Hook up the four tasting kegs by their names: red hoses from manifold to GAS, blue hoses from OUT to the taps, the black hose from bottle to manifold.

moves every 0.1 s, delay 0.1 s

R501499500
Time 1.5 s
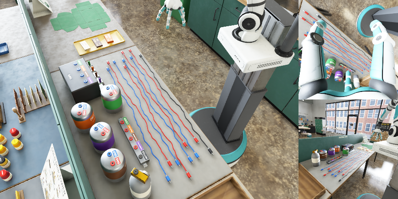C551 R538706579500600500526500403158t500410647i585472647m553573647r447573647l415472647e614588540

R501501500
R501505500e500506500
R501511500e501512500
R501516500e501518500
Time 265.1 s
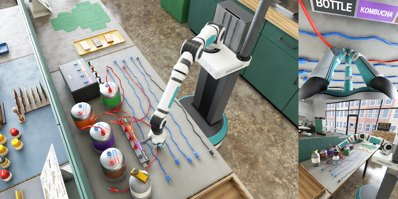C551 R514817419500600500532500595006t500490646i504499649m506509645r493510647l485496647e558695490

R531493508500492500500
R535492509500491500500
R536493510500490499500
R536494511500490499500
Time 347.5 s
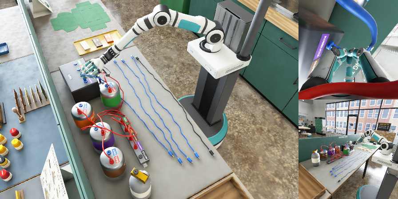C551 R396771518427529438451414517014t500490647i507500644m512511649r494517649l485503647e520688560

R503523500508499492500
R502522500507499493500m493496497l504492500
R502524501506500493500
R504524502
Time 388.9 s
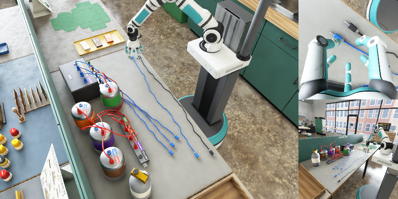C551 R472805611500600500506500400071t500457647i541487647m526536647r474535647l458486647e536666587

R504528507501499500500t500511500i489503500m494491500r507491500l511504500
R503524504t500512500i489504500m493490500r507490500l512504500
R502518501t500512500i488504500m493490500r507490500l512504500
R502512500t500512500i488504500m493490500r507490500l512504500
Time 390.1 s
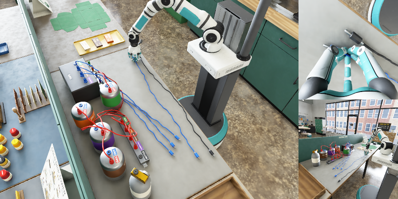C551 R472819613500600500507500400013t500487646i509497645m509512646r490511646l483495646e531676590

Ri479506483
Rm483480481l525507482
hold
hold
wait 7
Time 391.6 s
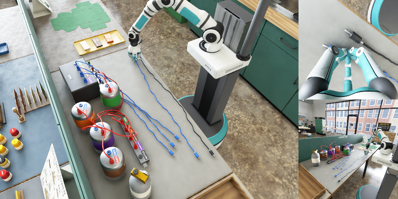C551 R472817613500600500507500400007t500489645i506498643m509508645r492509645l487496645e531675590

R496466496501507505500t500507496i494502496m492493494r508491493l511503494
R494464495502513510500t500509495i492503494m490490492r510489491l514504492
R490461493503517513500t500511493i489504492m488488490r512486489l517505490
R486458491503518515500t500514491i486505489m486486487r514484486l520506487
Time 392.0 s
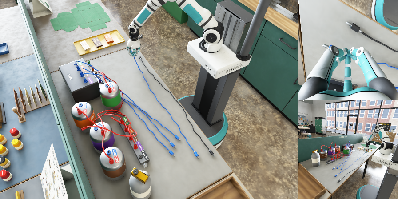C551 R468800611487599505490503401008t500489645i506498643m509508645r491509645l486496645e540661585

R482459489501518517500t500516490i484506488m485484485r515482484l522506485
R480461488499518518500t500517489i482506486m483481483r516480482l524507483
R477463486497518518500t500518487i481507484m483480481r517479480l525508481
R475465485496517519500
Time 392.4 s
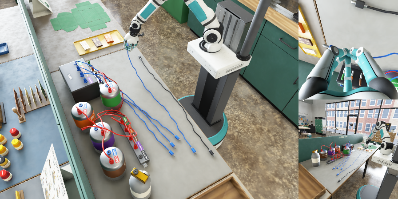C551 R458782606464593511462496407008t500489645i505498642m509508645r492509645l487496645e549651579

R473467485495516519500t500518488
R471469484493515519500r517479481l525507482
R469471483491515519500
R468474483490514519500
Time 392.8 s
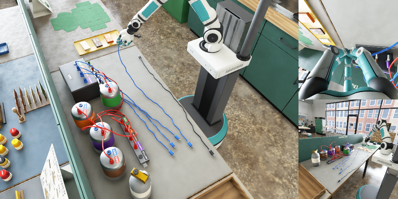C551 R446770600444582513447477418007t500489645i505498642m509508645r492509645l487496645e552648575

R470478483490511517500
R472482484489509515500
R471483484487508515500
R469484483484508516500
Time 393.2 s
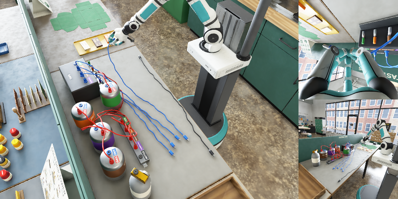C551 R432761593428568512443451434007t500489645i505498642m509508645r492509645l487496645e551648572

R467485482482507516500
R466487481481505515500
R465489482479504515500
R465492483478503514500
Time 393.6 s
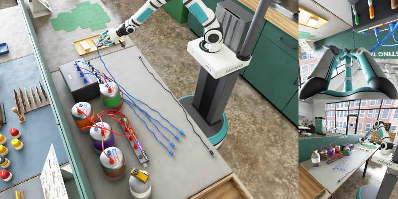C551 R416754584414552503452424456007t500489645i505498642m509508645r492510645l487496645e545652571

R465494483477502512500
R466496484476500511500
R466498484476498510500
R466501484476497509500
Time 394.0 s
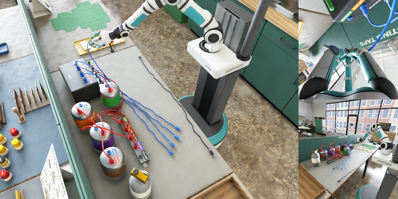C551 R400752576407535489467407488008t500489645i505498642m509508645r492510645l487496645e536662572

R466503484476496508500
R467506485476494507500
R468508486477493507500
R469511487477492507500
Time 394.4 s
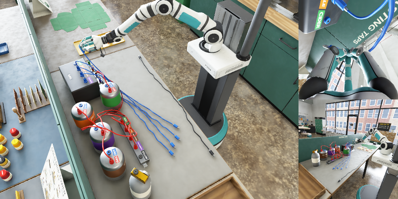C551 R384754568405517473477405520008t500489645i505498642m509508645r492510645l487496645e525678574

R472513488480492506500
R478513491487493505500
R484510493492496503500
R490506496
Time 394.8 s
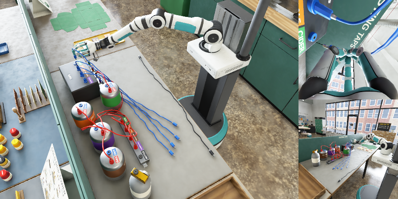C551 R372759563409502460480411541007t500489645i505498642m509508645r492510645l487496645e517703575

R496503498499500501500t500516489i483506486m484482483r515480483l523507484
R499500499t500510494i490504493m488489490r511487490l515504491
Rt500507496i495502496m491493493r508491493l511503494
hold
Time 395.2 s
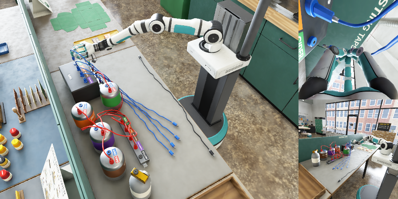C551 R370761562409500459481412543008t500489645i505498642m509508645r492510645l487496645e516711575

Rm491493494
Ri494502497
hold
R502501500
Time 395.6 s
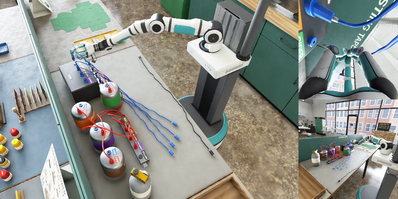C551 R370761562409500459481412543008t500489645i506498642m509507645r491510645l486496645e516711575

R503506500
R503509500
R502507500
R502505500
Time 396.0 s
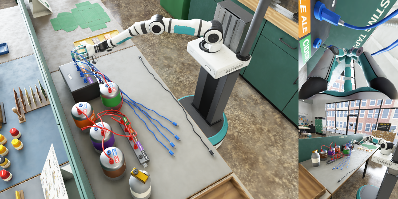C551 R370764562409500459481412543008t500489645i505498642m509508645r491510645l486496645e515713575

R502506500
R501506499
R501507499
R501508498
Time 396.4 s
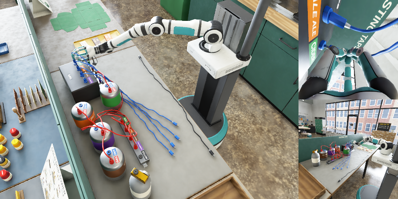C551 R370767562409500459481412543008t500489645i505498642m509508645r491510646l486496645e515716575

R500507498t500509495i492503495m489490492r510488491l514503492
R500506498t500511493i489504492m487487489r512485488l517504489
R502507499t500513491i486504490m486485486r514483486l520505487
R504507500t500515490i484505488m484483484r515480484l522505485
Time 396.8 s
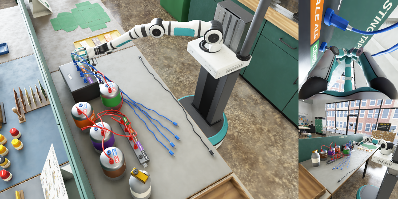C551 R369768561409499459482412543008t500490645i505499642m509508645r492510646l487498645e515719575

R505507502t500516489i482505485m483480481r516478481l524505483
R503504503t500517488i481506484m482480480r517477480l525506482
R501505502
R500505501
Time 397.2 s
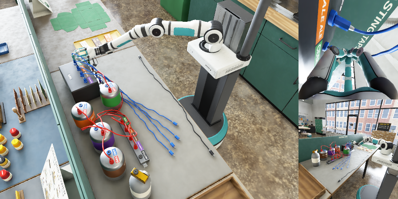C551 R370769562409499459481412543008t500490645i505499642m509508645r492510646l487498644e515719575

R500505499
hold
R502504499
hold
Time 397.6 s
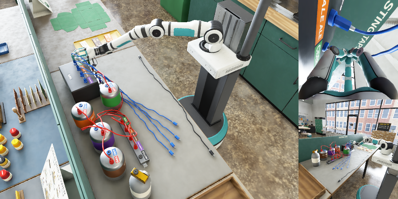C551 R370769562409499459481412543008t500490645i505499642m509508645r492510646l488498644e515720575

hold
R502509499504500494500
R503513498507499489500
R503517499508499487500
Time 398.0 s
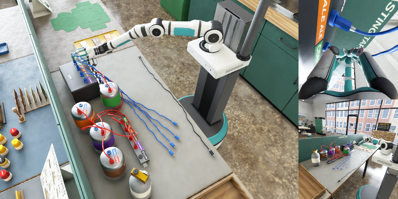C551 R369769561409505459477411540008t500491644i505499642m510509645r492511646l488499644e515719575

R503521500508500486500l524504483
R503524500507501486500
R503524500506500488500m481479480l524501484
R504526500506500489500r516476480l523501484
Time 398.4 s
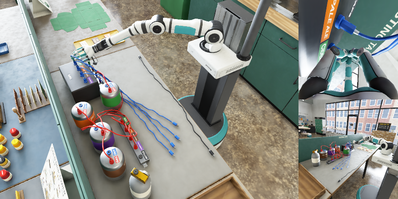C551 R370772561411523460464412531008t500492644i506500642m510510646r493512646l489502643e515713574

R504527500505501490500i480504485l523500484
R506528501503501492500t500514490
R508527502
R506519502
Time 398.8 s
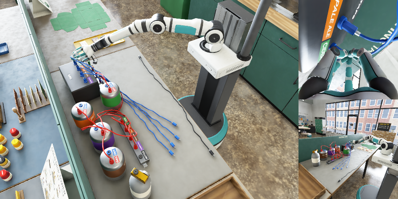C551 R370772561413531461458413526008t500493643i506502642m511511646r493513646l489504643e515711573

R503511502m480477479
R503510501t500514490
R503510501
Rt500497502i503496503m496499499r500497499l499493502
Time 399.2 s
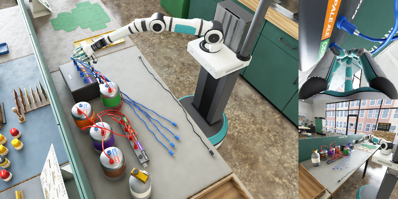C551 R370772561414533462456414526008t500493644i506501642m511510646r493513646l489503643e516709573

Rt500504497i493499496m489490492r507488492l510496496
Rt500508495i489501493m486486488r510484489l514498492
R503504501t500499498i499498498m493494493r504492494l505494497
R503498501t500479502i521491504m505512499r491509500l485488503
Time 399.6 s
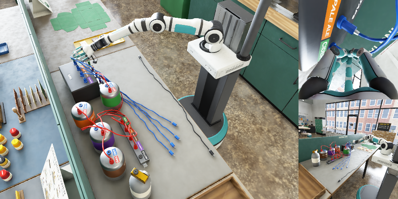C551 R370772561414533462456414526010t500491645i506500642m511510647r493514646l488504643e516709573

R503496501t500471502i535487505m514525501r482522501l471484504
R504496501t500467502i536488505m516528502r481525501l468483504
R505494502t500476500m517528501r486518500l475488501
R509493503t500489500m515524500r494508500l489495500
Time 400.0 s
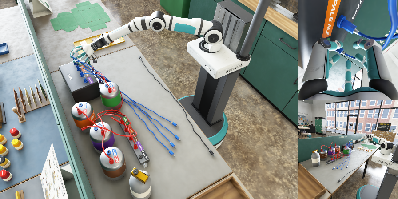C551 R370771561414535462454415526058t500460647i536488647m520525645r477532647l462488647e516706574

R516494506t500498500m513522500l498499500
R523494509m510518501
R530493512
R535491515
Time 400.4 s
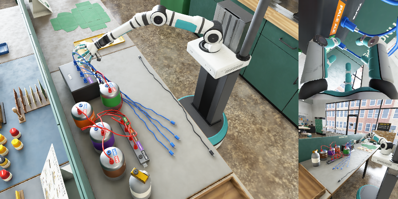C551 R378770565414535462454415526078t500454647i543486647m529540645r473537647l457486647e518697575

R542495518m498497501
R546495518m494490501
R547488513498503497500m493488501
R547481504497506494500
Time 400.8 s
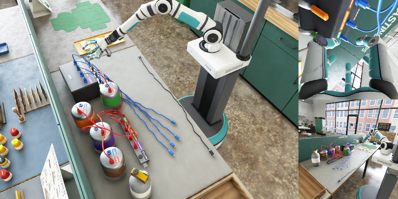C551 R396766573414534463455415527079t500455647i543486647m530542646r473537647l457486647e525680579

R550475493495509491500
R552473483494512490500
R553474475494513489500
R553477470493511489500
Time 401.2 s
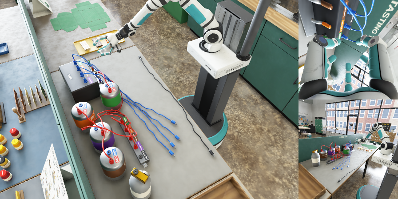C551 R418755569413542473450424541075t500455647i543486647m526537647r473537647l457486647e540658575

R553480466493510490500
R552483464493509490500
R551486461493508490500
R550489459493506490500
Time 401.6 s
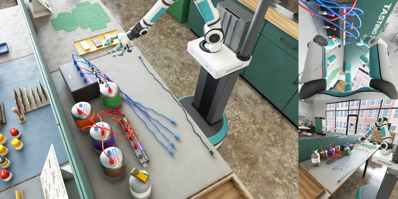C551 R440746554417552481447436556075t500455647i543486647m526537647r473537647l457486647e561641565

R550493458493505490500
R549496458492505489500
R549500457492504489500
R548504456492502488500
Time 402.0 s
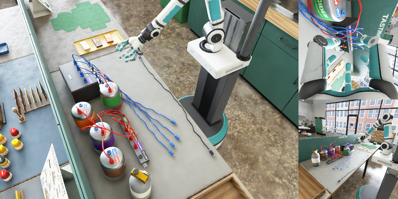C551 R465744534425563481444453568075t500455647i543486647m526537647r473537647l457486647e583633559

R547507456492501487500
R546510456493501486500
R545514455493501485500
R545517454494501483500
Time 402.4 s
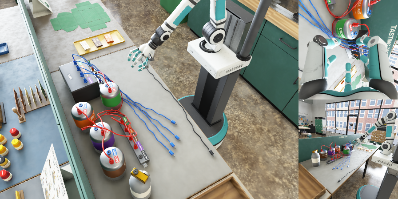C551 R483747517436573476438470573075t500455647i543486647m526537647r473537647l457486647e591631558

R544521453495501482500
R543524454496501482500
R541526455499502482500
R540529457501502482500
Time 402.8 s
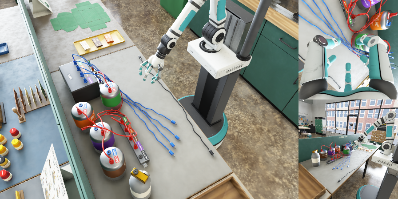C551 R502757498456585473435491576075t500455647i543486647m526537647r473537647l457486647e591632555

R539533459503503482500
R538536460505504482500
R535539462506505483500
R533542464508506484500
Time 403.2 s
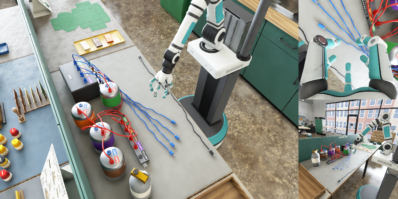C551 R519772480478596480439503579075t500455647i543486647m526537647r473537647l457486647e582635543

R530545468509507486500
R526546472510508488500
R519541480508507491500
R512534488506505494500
